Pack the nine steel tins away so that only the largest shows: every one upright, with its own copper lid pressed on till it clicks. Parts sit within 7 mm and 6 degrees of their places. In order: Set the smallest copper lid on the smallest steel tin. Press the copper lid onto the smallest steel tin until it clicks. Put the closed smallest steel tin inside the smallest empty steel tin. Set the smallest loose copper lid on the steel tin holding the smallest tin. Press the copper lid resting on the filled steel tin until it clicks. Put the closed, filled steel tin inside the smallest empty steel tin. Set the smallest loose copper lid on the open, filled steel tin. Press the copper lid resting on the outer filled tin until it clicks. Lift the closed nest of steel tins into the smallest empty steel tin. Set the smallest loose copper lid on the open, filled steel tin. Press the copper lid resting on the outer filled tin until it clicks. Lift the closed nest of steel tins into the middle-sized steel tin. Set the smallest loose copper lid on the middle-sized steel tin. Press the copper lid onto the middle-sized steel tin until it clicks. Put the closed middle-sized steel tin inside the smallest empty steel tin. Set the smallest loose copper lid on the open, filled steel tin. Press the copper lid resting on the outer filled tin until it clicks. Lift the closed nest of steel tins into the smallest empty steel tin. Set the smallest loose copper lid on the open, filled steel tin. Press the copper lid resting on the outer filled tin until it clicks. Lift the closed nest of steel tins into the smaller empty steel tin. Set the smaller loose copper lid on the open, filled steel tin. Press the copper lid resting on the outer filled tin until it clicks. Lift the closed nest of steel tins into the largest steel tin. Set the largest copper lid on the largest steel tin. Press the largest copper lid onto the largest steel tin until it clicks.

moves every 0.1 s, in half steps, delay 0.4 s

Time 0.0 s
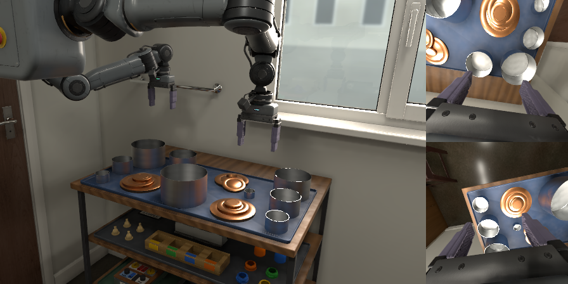C518 R537585496500600500412500547094e519492429 L452580605500600500412500547094e382552556

hold
R500496500 L500494500
R500482500e500482500 L500482500e500482500
R500466500e500462500 L500468500e500464500
R502454501e500458500 L502456501e500456500
R500448500e498466496 L500448500e502456501
R498452499e498466496 L500450500e502456501
R500458500e500458500 L500458500e500458500
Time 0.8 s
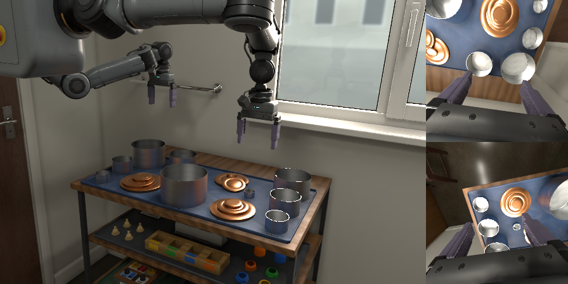C518 R537581496500600500412500547094e519489429 L452575605500600500412500547094e382548556

R501462498e502456501 L500462500e500460500
R500462500e500460500 L500462500e500460500
R500466500e501456503 L500466500e498462499
R500478500e501456506 L500478500e497468498
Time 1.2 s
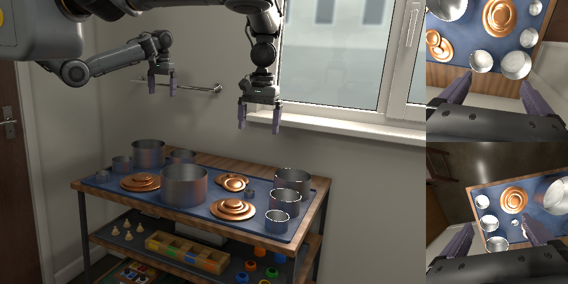C518 R537570496500600500411500547094e519480429 L452565605500600500412500547094e382539556

Re501478506
R498500499
hold
hold
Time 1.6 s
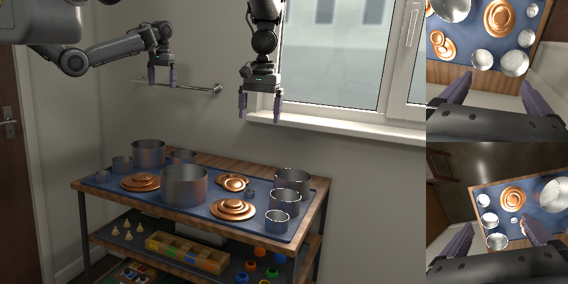C518 R538563496500600500412500547094e519470429 L452558605500600500411500547094e382530556

hold
hold
L496504502
L489514509501500498500
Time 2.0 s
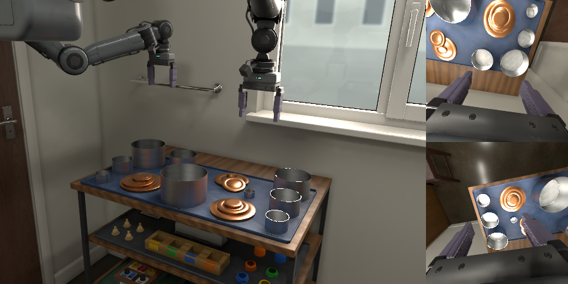C518 R537563496500600500412500547094e519471429 L452558605500600500412500547094e382530556

L478526514502500497500
L471538519502500497500
L460548524503500495500
L447558529505500496500
L436566532508500496500
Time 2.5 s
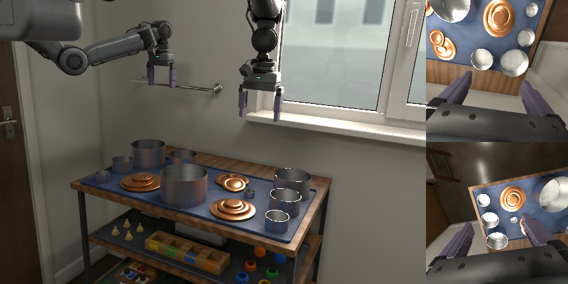C518 R537563496500600500412500547094e519471429 L450560607501600501412500547094e379533555

L425572534511500495500
L410576534512500496500
L397578532516502498500
L385576531518504502500
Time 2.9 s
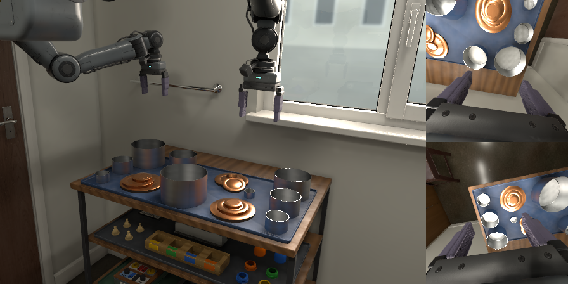C518 R537563496500600500412500547094e519471429 L440571612504600504412502547094e369541553

L374572526519506503500
L365564523521508504500
L360554515524512507500
L360540508527520511500e385514445
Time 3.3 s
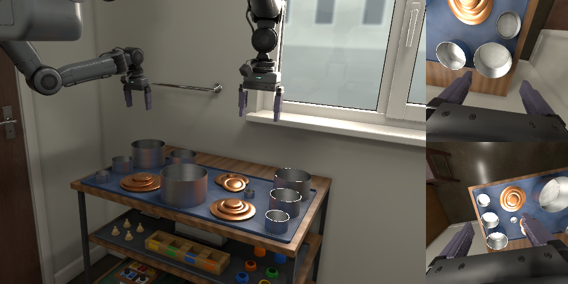C518 R537563496500600500412500547094e519471429 L416591620506599516412497548094e351551547

L365526497523528516500e393506441
L376512480517540521500e404500436
L398504465509550526500e429496433
L428500457499554526500e463496437
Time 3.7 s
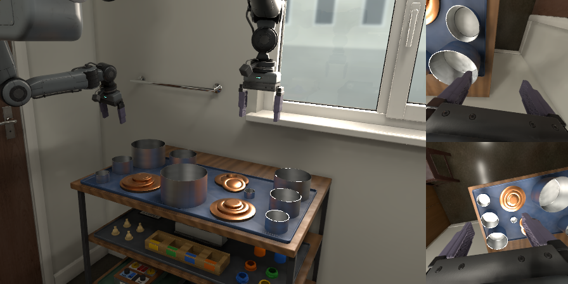C518 R537563496500600500412500547094e519471429 L389602624504595531417486554094e326557536

L453502452492552523500e491500446
L466502451486550522500e507502450
L471504447482548519500e518502455
L475504447482546517500
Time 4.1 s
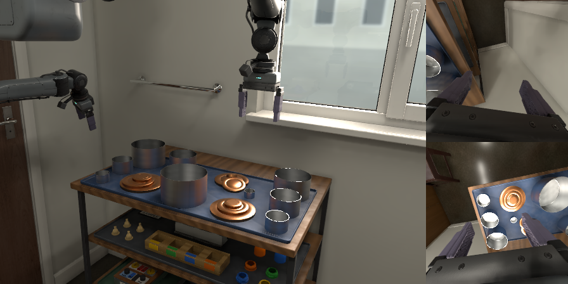C518 R537563496500600500412500547094e519470429 L362604617501592539448467578094e311557521

L478506447481546514500
L481504449481544511500e527502463
L481504449482540509500e522500467
L484504448483538508500e523498470
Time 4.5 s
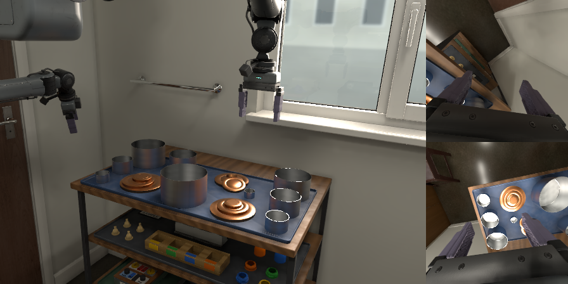C518 R537563496500600500412500547094e519470429 L356605607500596529481471594094e314557509

L482502454484534506500e521496473
L486502459483530503500e521496476
L488502463487528501500e519496479
L488502468490524501500
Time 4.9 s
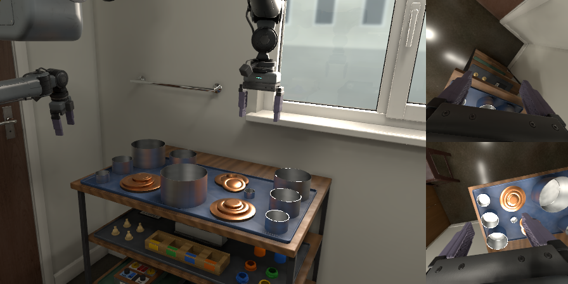C518 R537563496500600500412500547094e519471429 L351605595500599516515485598094e321557501

L489502473490518501500
L493500481493514500500
L496500488494510501500
L496500492
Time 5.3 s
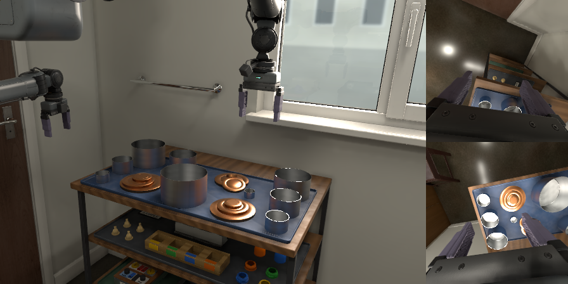C518 R537563496500600500412500547094e519470429 L348606586500600505538495593094e325556496

hold
L500500500500500500500
hold
hold
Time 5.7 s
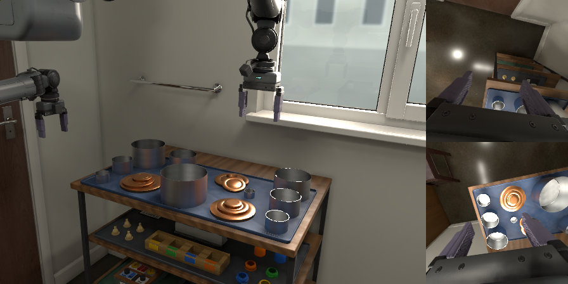C518 R537563496500600500412500547094e519470429 L347606582500600500547500589094e327556494

hold
R502502501
R502504504503496499500
R504508508505492496500
R506512513508488496500
R509516518511484495500
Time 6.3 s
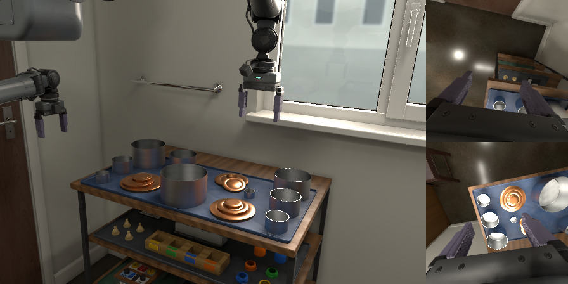C518 R537563496500600500412500547094e519470430 L347606582500600500547500588094e327556494

R512520522513482492500
R512522525514478490500
R514524529513476487500
R517526533514476486500e491538489
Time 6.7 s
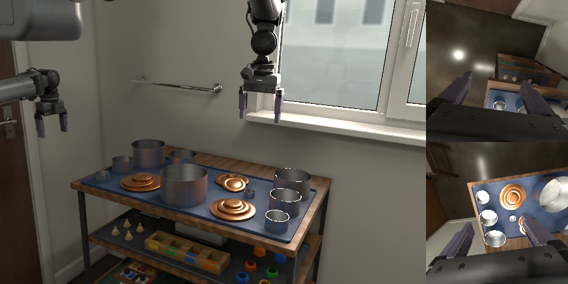C518 R539565498502600505408500540094e518475428 L347606582500600500547500589094e327556494

R517528536515474481500e484560487
R518530538514472478500e482566488
R519530539513472477500e479566488
R520528538511472473500e473572489
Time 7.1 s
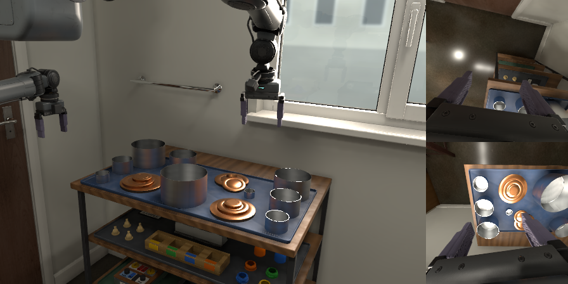C518 R542570504509598516403505524094e516484425 L347606582500600500547500589094e327556494

R516530537507474471500e468578493
R513530535504476472500e465578498
R512530532501478469500e463576502
R510532528497480469500e458578505
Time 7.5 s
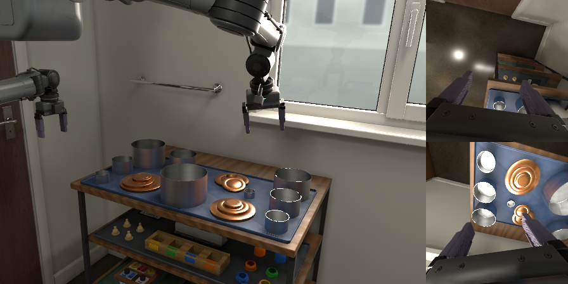C518 R546577512520594529402519504094e511499422 L347606582500600500547500589094e327556494

R504534527490480472500e452580514
R498532525486482474500e451578520
R490534522484484477500e447574522
R483536518481484482500e442572529
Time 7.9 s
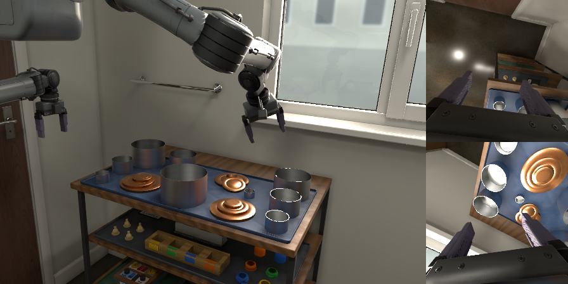C518 R549584520534587536410541487094e503517423 L347606582500600500547500589094e327556494

R475534519478486486500e441570535
R468532522476486489500e439566541
R459532521474486495500e438558545
R451530520473486501500e439552548
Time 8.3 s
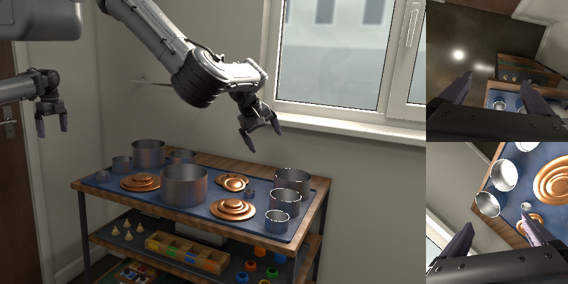C518 R548591525545583532421554470094e491533429 L347606582500600500547500589094e327556494

R442528522474484507500e438546550
R437526523476482511500e437540552
R431524524478482514500e439534551
R426520525479482517500e444528552
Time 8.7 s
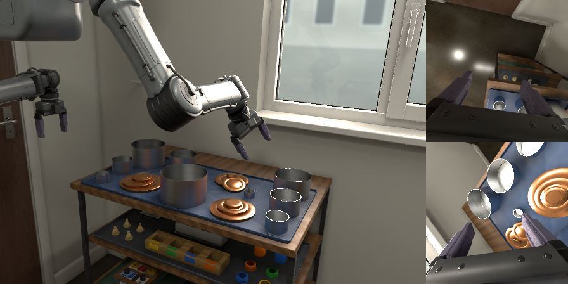C518 R540599530547586521428551452094e477547439 L347606582500600500547500589094e327556494

R423516525481480518500e445522550
R423512525484478521500
R424508524487480523500
R428504524490480522500
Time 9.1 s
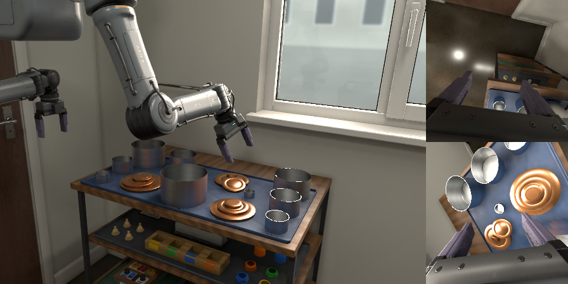C518 R525604535536593510432534435094e463555450 L347606582500600500547500589094e327556494

R432502522491480521500e461504537
R439500519492482519500e468502529
R446498517496484517500e472502527 L501500498
R454496515497488515500e476502522
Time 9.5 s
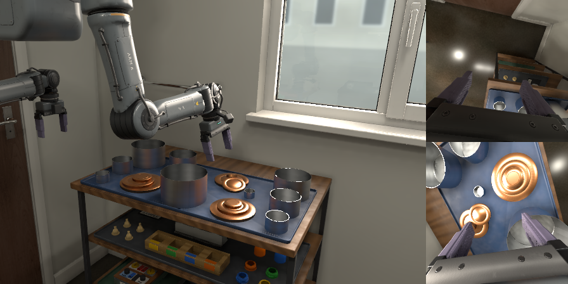C518 R506607541517598503441513420094e452558461 L347606582500600500547500588094e327556494

R465496513498490511500
R477498509497492508500
R488498504499496504500
hold
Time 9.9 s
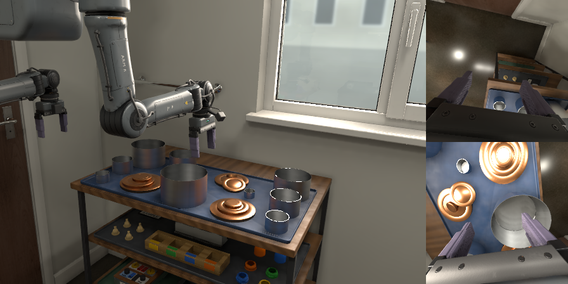C518 R495606545505600501450503414094e445559467 L347606582500600500547500589094e327556494

hold
hold
B501500500
B508498500
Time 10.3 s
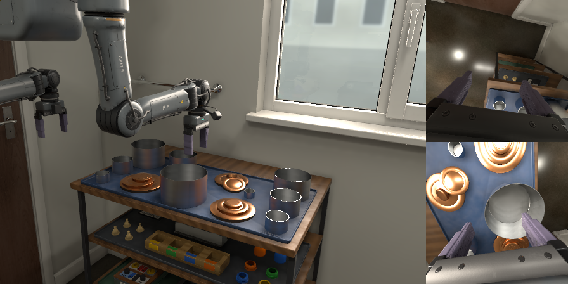C518 R490606546500600500454500411094e443559469 L347606582500600500547500588094e327556494

R500500500 B520495500
B533493501
B545490501
B553488501
B557487502
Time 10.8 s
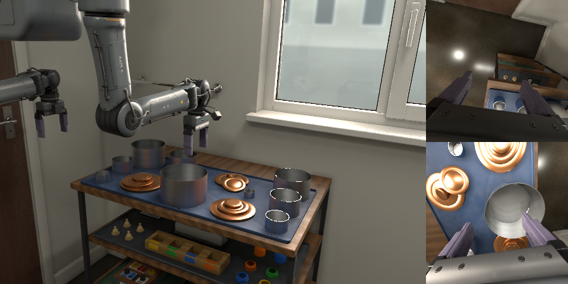C518 R491606547500600500453500411094e446559472 L348606583500600500547500589094e329556497

B556488502
B552489501
B544490501
B534492501
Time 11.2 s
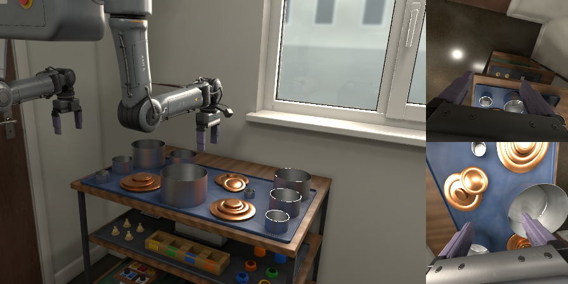C518 R508606567500600500454500411094e461559489 L364606603500600500546500589094e344556514

B521495500
hold
hold
hold
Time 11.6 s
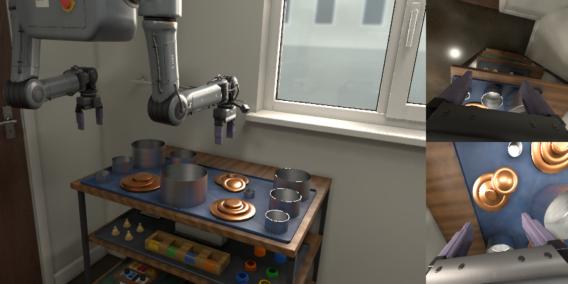C518 R521606584500600500454500411094e474559506 L377606619500600500546500589094e357556530

hold
hold
hold
hold
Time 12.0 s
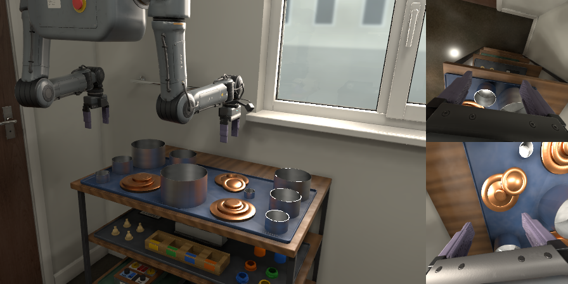C518 R521606584500600500454500411094e475559507 L378606619500600500546500589094e359556531

E510499
E535497
E566495
E589493
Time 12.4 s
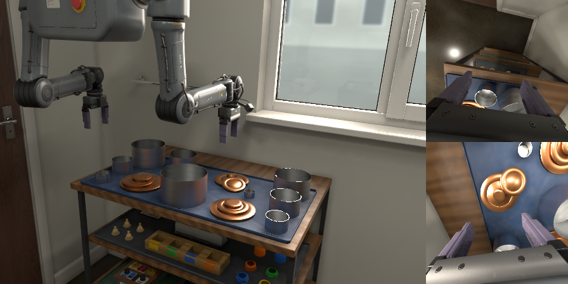C518 R522606585500600500454500411094e475559507 L378606620500600500546500589094e359556531

E593493
E575494
hold
hold
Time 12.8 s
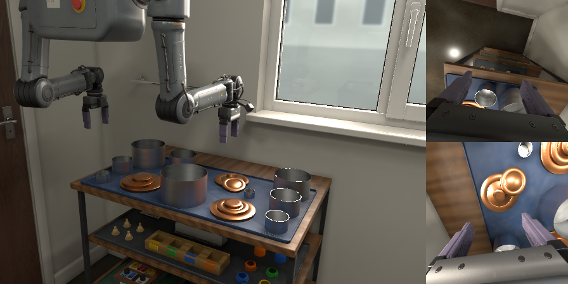C518 R522606585500600500454500411094e475559507 L378606620500600500546500589094e359556532

hold
hold
hold
hold
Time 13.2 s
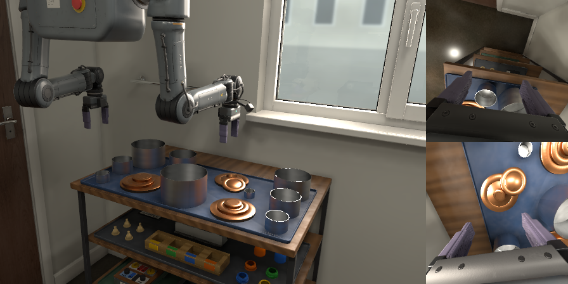C518 R522606585500600500454500411094e475559507 L378606620500600500546500589094e359556532

hold
R502506499497506499460 L502500499
R503512496494514497460 L504500500
R504516495493520495460 L506500499
R504522495490526494466 L508500498
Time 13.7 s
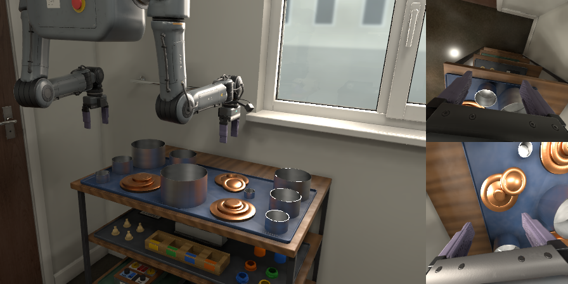C518 R522606585500600500454500411094e475559507 L378606620500600500546500589094e359556532

R505526493486532491500 L510500497
R507526492488534490500 L511500499
R507526492488532490500 L511500499
R505528493487532493500 L510500497
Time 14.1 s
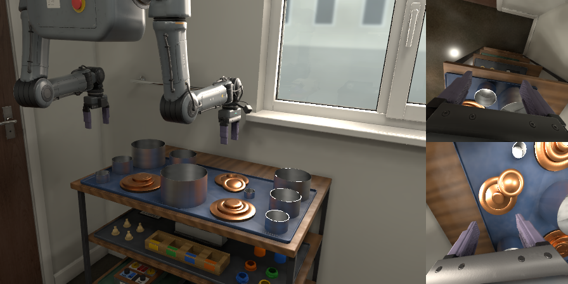C518 R523610584503600494441497419059e480558506 L379606619500600500546500589094e358556532

R505528493487532493500 L511500499
R503526492486532491500 L511500499
R504526491486532491500 L510500497
R505526493487532493500 L510500497
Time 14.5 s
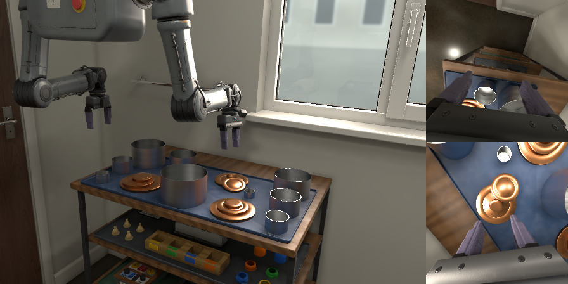C518 R524617582507598481420494440053e487557507 L382606619500600500546500589094e357556532

R503526494489534492500 L511500499
R502526495488532490500 L511500499
R503524494486530491500 L510500497
R503522492487530493500 L510500497
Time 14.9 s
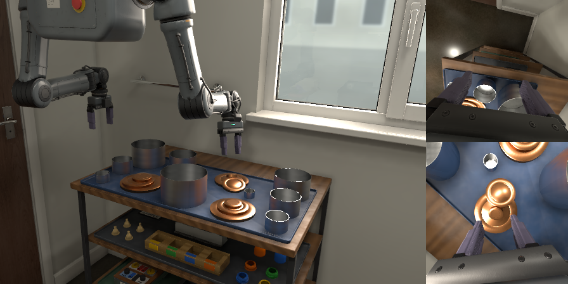C518 R525622580507595471409494460053e491556512 L384606618500600500546500589094e357556532

R502518495493524495500 L508500498
R501512497495516496500 L504500500
R501506497496508497500
hold
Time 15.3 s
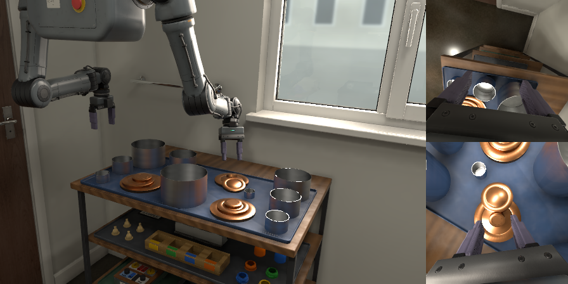C518 R526627579505592460401498484053e493554519 L386606618500600500546500589094e356556533

hold
hold
R501518502501500502500
R501536502502500504500
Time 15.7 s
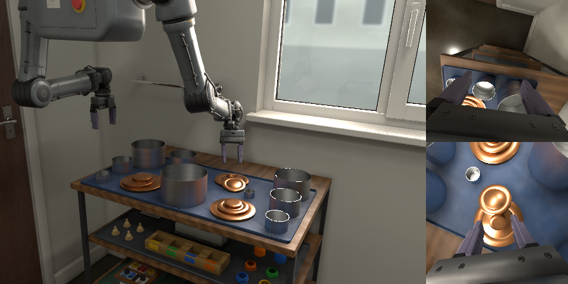C518 R526629578503590457400500491053e494553521 L387606618500600500546500589094e356556533

R498546501
R498548501
R501540502
R500530500
R500516500
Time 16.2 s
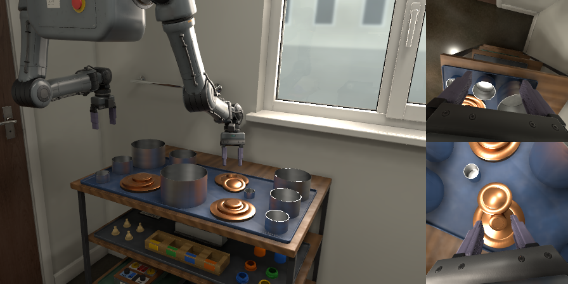C518 R526634578502591458400498491053e492552524 L387606618500600500546500589094e356556533

hold
hold
R500500500500498500486
hold
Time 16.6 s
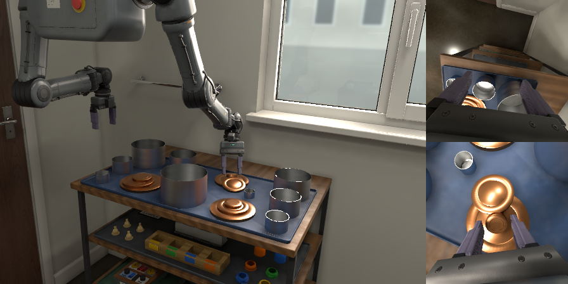C518 R526643578502591458400498491053e492551529 L387606618500600500546500589094e356556533

hold
hold
hold
hold
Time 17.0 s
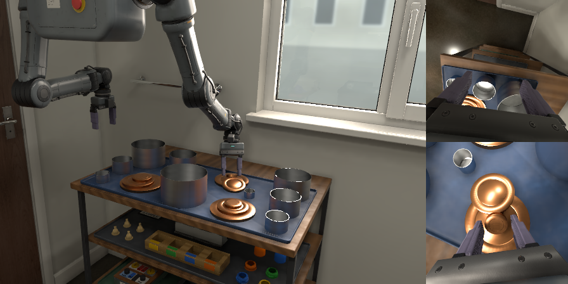C518 R526643578502591458400498490053e492551529 L387606618500600500546500589094e356556533

R500496500500500500494
R502482499
R503470496503498501500
R505470488504492503500
R509478477506484503500
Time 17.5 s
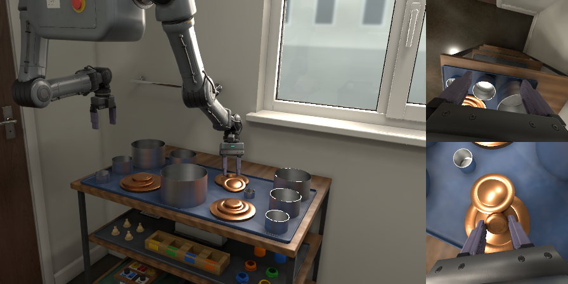C518 R526642578502591458400498490044e492551528 L387606618500600500546500589094e356556533

R512490471510476506500
R515498463511470508500
R516498462511468508500
R518498461513470507500
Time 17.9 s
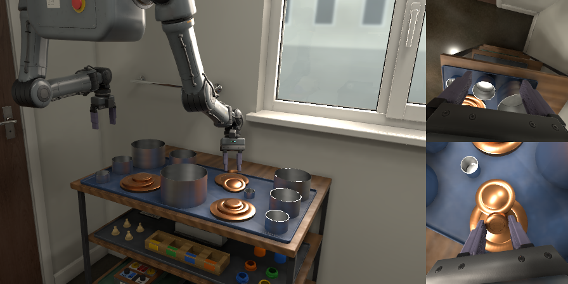C518 R527636576504592462401497484044e492554519 L387606618500600500546500589094e356556533

R516500462513470507500
R515500460513468507500
R515500460513468507500
R515500460511468508500
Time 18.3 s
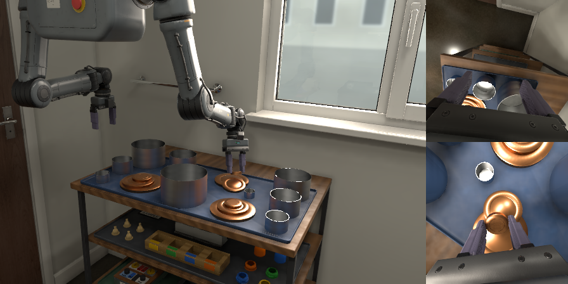C518 R531636568506596471408494461044e490557505 L387606618500600500546500589094e356556533

R516500462511468508500
R516498462513470507500
R517498459513470507500
R516500462513468507500
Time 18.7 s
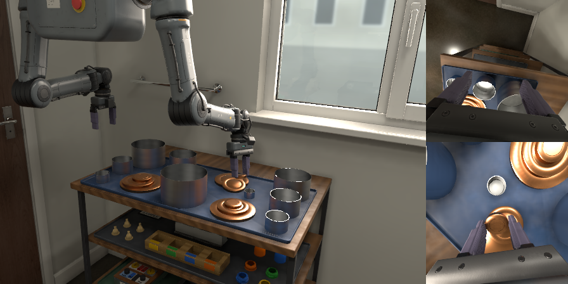C518 R534636559506598482421494439044e484558495 L387606618500600500546500589094e356556533

R515500465511470508500
R514500466511472508500
R510500472510478506500
R508500480506486503500e481502510
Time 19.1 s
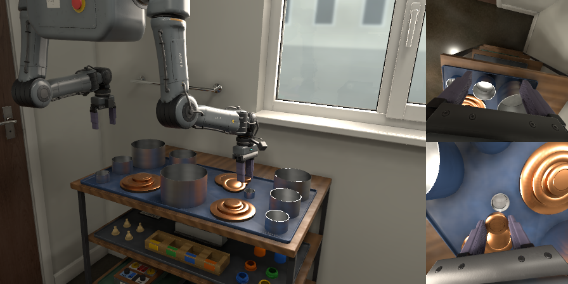C518 R538635549503600494441497419044e477558489 L387606618500600500546500589094e356556533

R504498491
R499500498500498500500
hold
hold
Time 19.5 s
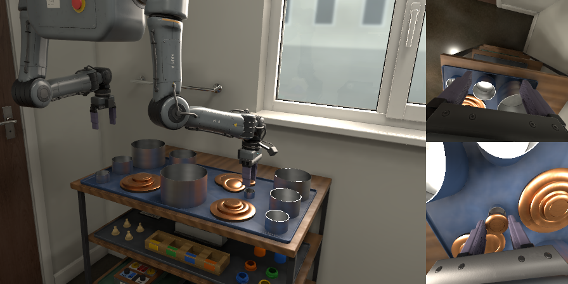C518 R541635544500600500454500411044e472559491 L387606618500600500546500589094e356556533

R503502501502500504500
R504504500503500510500
R506506499507500517500
R506508499510500519500
